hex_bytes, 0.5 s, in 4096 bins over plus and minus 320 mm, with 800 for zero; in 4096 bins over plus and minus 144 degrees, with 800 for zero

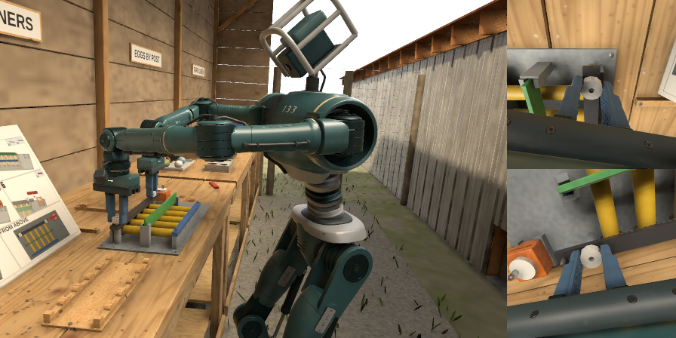R -320 344 1196, 0 100 0, -13 0 -99, 25. L -340 344 933, 0 100 0, -95 0 30, 25. Base. Camera 421, 1 20 98, 100 -6 0

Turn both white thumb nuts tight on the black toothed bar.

8038048018027FDB4BD358008008007FC7FCB31D38800800800
